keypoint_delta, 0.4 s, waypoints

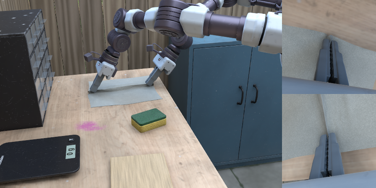R 8 489 1121, -62 77 -14, -23 0 97, 2. L -204 490 1073, -50 86 -11, -23 -1 97, 2. Camera 495, -1 42 91, 100 3 0

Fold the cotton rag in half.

R499429500502500496500500505 L501428496500499503498500512
